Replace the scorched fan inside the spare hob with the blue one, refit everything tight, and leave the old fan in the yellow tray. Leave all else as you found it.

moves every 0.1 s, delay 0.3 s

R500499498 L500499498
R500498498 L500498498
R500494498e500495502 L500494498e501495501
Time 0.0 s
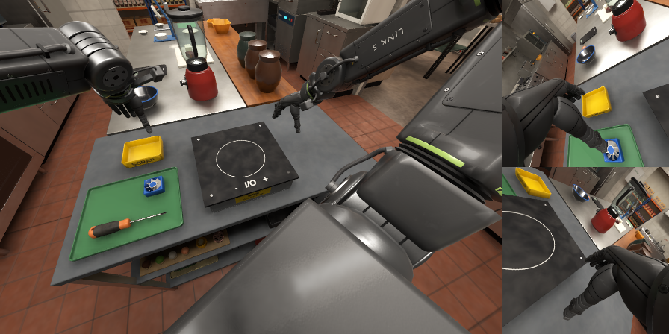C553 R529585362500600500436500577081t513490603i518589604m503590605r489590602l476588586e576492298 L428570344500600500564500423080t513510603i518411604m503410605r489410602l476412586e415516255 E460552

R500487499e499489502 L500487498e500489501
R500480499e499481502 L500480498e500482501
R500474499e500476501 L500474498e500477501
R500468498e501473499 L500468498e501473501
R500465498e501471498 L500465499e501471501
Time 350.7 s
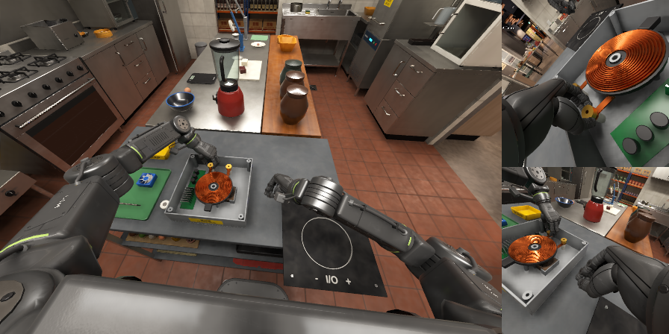C552 R515619316456590498495500600000t513535602i520541605m505540604r492535551l482534546e601602262 L457641365500600500403500523016t512476604i520446605m505447604r492467549l482467544e415580304 E506552

L501498498500483500500
L501499498500472500500
L501499498500462500500
L501499498500455499500t506473488r500499499l500499500e466496477
L501499498501450499500
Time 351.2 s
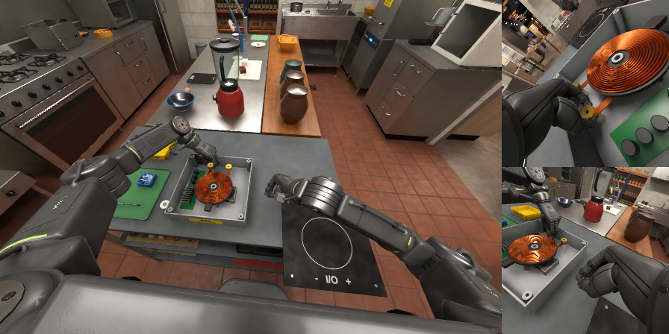C552 R515619316456590498495500600000t513535602i520541605m505540604r492535551l482534546e601602261 L457641365500600500401500516016t511475604i520446605m505447604r492466548l482466543e413580303 E506551

L501499498501447499500
L501498498501446499500
L502499498500446499500i497513495m499511495r499499500
L503499498501446499500
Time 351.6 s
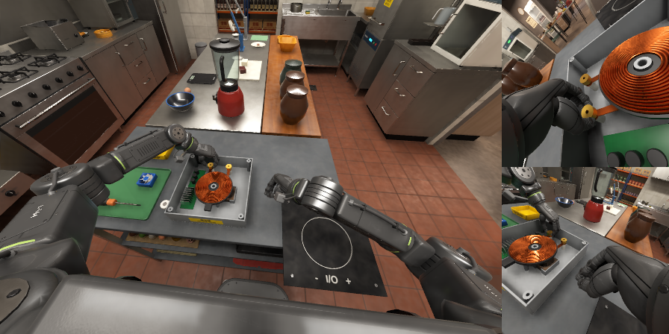C552 R515618316456590498495500600000t513535602i520541605m505540604r492535551l482534546e601602262 L457641365499600500404499471016t512475604i521446605m505447604r492465547l482465543e403579296 E506552

Rm499500500 L502499498501446499500
L502499499502445499500
L501499501501444499500
L501500501500444500500t509475489m499514493
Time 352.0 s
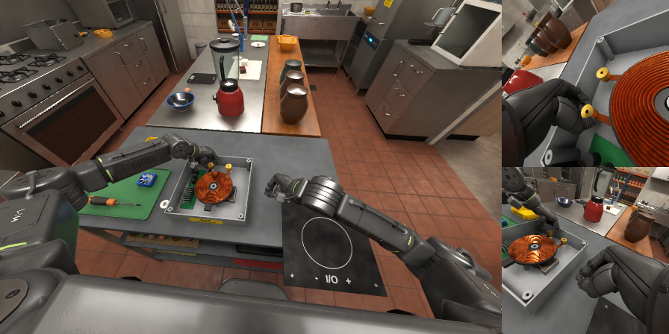C552 R515618316456590498495500600000t513535602i520541605m505540604r492535551l482534546e601602262 L457641365499600499437498422016t512475604i520445605m505446604r491464547l482465543e397577292 E506551

Rm501500500 L501500501499443500500
L501499501499445500500e532512519
Rm501499500 L503499500499450500500e530486531
L504499499500456501500e530455543
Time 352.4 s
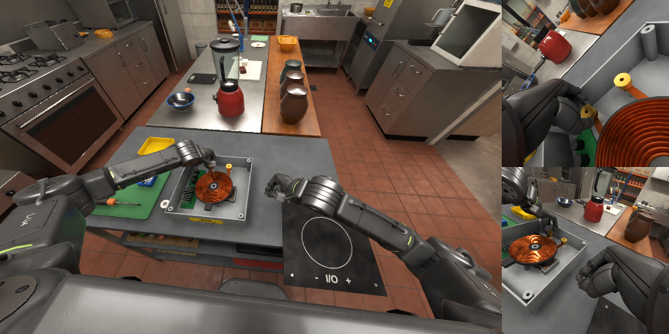C552 R515618317456590498495500600000t513535602i520541605m504540604r492535551l482534546e601602262 L457641365500600501491501400016t511474603i519445605m505445605r491464547l482465543e399582292 E506552

L503499499500459501500e534438548
L501499499499456502500e546430548
L500499500499451502500e557436542
L499498501499448502500t507477490i498516495m499515494e563448534
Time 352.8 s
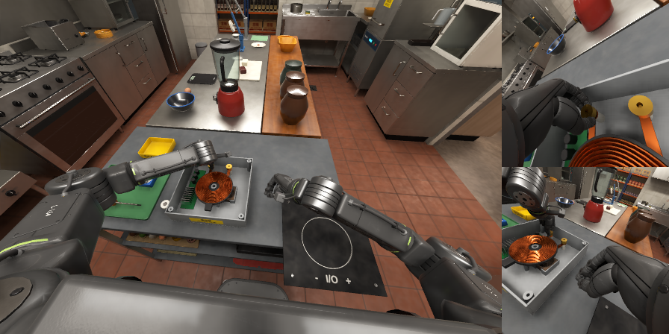C552 R515619316456590498495500600000t513535602i520541605m505540605r492535551l482534546e602602262 L458642365501600500545499411016t512474603i519445605m505445604r491464547l482465543e408581300 E506551

L499498501500448502500e563463525
L499497501500454502500e556475517
L499497501500462501500e546484511
L500498501500475501500t502476490m501512495
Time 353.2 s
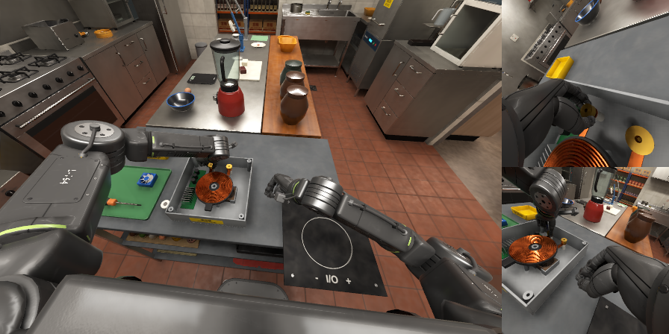C552 R515619316456590498495500600000t513535602i520541605m505540605r492535551l482534546e601602262 L458642364501600499583499444016t513473603i519443605m505445604r491464547l482465543e423561313 E506551

L500498501t501482493i499513496m500508497
Lt500493498i500504499m500503499
Lt501500500i500499500m499500500
Lt501500500i500498500m500499500
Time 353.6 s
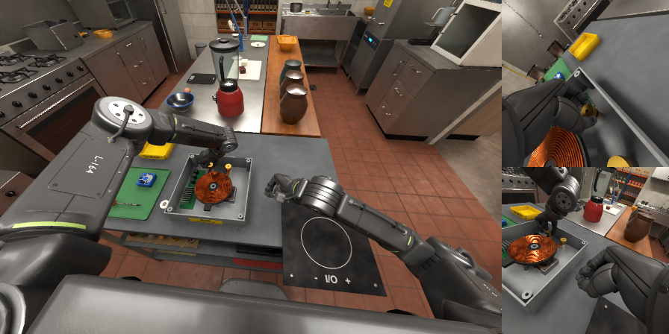C552 R515619316456590498495500600000t513535602i520541605m505540605r492535551l482534546e601602262 L457642364500600500599500484016t515474603i519444605m504447604r491464547l482465543e437554317 E506552

Lt501501500i500497500m500498500
Lt501501499i500497500m500498499
Lt501507500i500494500m500494500r500501501l500500501
Lt500509500m501491500r500501504l500501503
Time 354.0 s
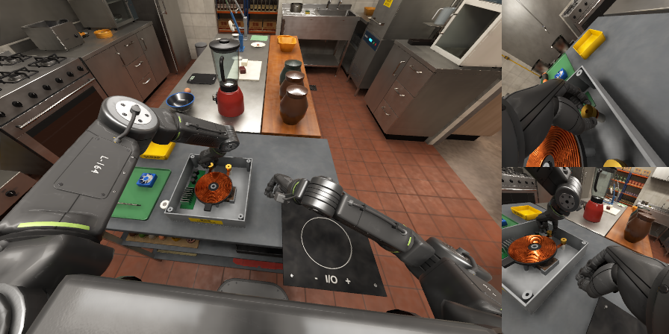C552 R515619316456590498495500600000t513535602i520541605m505540605r492535551l482534546e601602262 L457642365500600500599500489020t514476604i519442605m504445604r491464547l482465543e439554317 E506551

Lt499508501i501497500m501493501r500501503
Lt498504501m501497501r500501506l501502503
L500498499500502500500l501501503
L499493499500511500500
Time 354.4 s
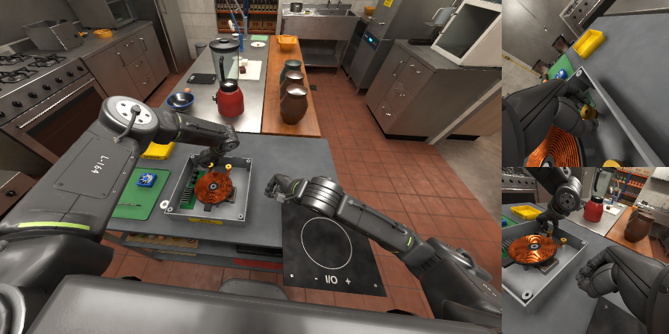C552 R515619316456590498495500600000t513535602i520541605m505540605r492535551l482534546e601602262 L457641365500600500599500489030t515481604i519437605m504439604r491465548l481465544e439554317 E506551

L499488499500523500500r500500502l501501502
L499484499500541500500l500500501e477472495
L499482498500556500500l500500501e464472491
L500485497500566499500e446484484
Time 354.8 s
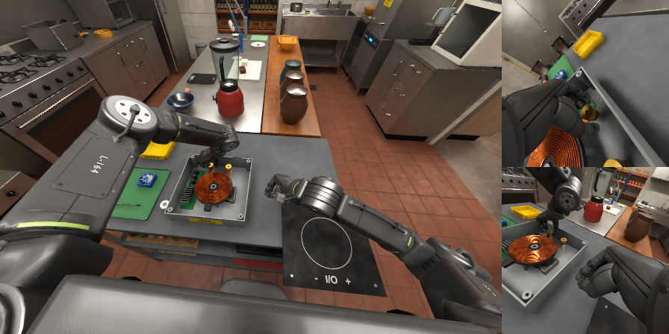C552 R515619316456590498495500600000t513535602i520541605m505540605r492535551l482534546e601602262 L457641365500600500599500486037t513486605i520436605m505436605r491466554l482467548e438553317 E506552

L501488497499571499500l500500501e431504476
L501492497500573499500e425522469
L499495499501574500500e430524465
L498496500502574500500e443519465
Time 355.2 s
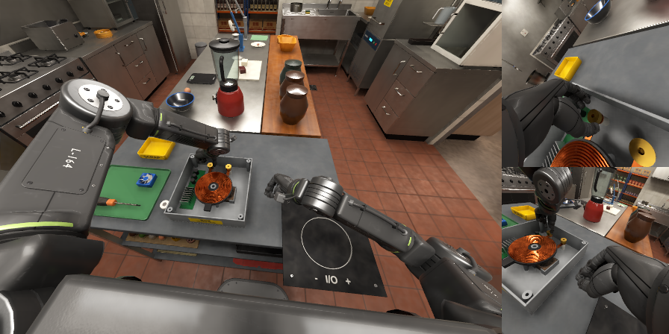C552 R515619316456590498495500600000t513535602i520541605m505540605r492535551l482534546e601602262 L457636365500600500578500437036t513485605i520436605m505436605r491466555l482467549e427545315 E506551

L498498499502572499500e459510473
L498498499502562499500e474503482
L499498500502550498500
Re500500500 L499498500501541498500e502487501
